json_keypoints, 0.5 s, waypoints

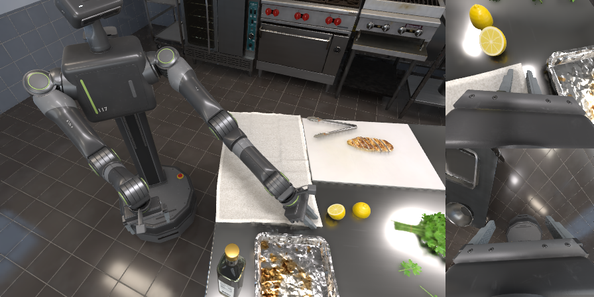R 600 8 25, 0 0 -100, 0 -100 0, 110. L 786 542 18, 49 53 -69, 74 -68 0, 28. Camera 1060 115 834, -64 23 -73, 35 94 -1
{"right": {"points": [599.9, 8.2, 144.8, 600.0, 73.0, 24.7, 599.9, -57.0, 24.9]}, "left": {"points": [727.2, 477.8, 101.1, 803.6, 525.3, 18.2, 768.3, 557.7, 18.1]}}

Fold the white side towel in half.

{"right": {"points": [600.7, 8.5, 144.6, 600.5, 73.3, 24.5, 600.5, -56.7, 24.7]}, "left": {"points": [727.2, 478.0, 98.1, 795.9, 532.1, 14.6, 774.3, 551.6, 14.6]}}
